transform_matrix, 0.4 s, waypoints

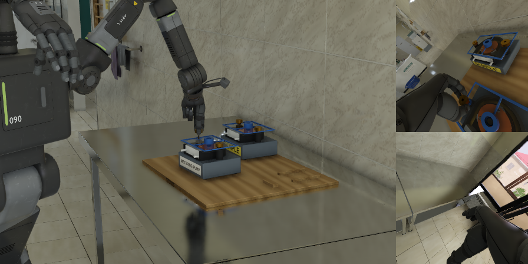R 463 -198 451, 0 0 -100, 100 0 0, 96, tips 15 -12 123, 21 106 124, 4 106 125, -13 107 122, -28 104 102. L 130 616 135, 0 0 -100, 63 -77 0, 18, tips 15 -30 124, 24 -62 125, 6 -63 125, -10 -42 56, -22 -42 51. Camera 1436 -937 616, -63 74 -23, 77 64 -2
right matrix: -0.001 1.000 -0.001 0.463 1.000 0.001 0.001 -0.198 0.001 -0.001 -1.000 0.451; gripper: 0.096; thumb: 0.015 -0.012 0.123; index: 0.021 0.106 0.124; middle: 0.004 0.106 0.125; ring: -0.013 0.107 0.122; little: -0.028 0.104 0.102
left matrix: 0.774 0.633 0.002 0.130 0.633 -0.774 0.003 0.616 0.003 -0.001 -1.000 0.135; gripper: 0.018; thumb: 0.015 -0.030 0.124; index: 0.024 -0.062 0.125; middle: 0.006 -0.063 0.125; ring: -0.010 -0.042 0.056; little: -0.022 -0.042 0.051

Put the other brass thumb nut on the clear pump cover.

right matrix: -0.001 1.000 0.000 0.462 1.000 0.001 0.000 -0.198 0.000 0.000 -1.000 0.451
left matrix: 0.774 0.633 0.002 0.130 0.633 -0.774 0.004 0.616 0.004 -0.002 -1.000 0.125; gripper: 0.003; thumb: 0.016 -0.042 0.121; index: 0.023 -0.056 0.123; middle: 0.006 -0.058 0.122; ring: -0.011 -0.042 0.056
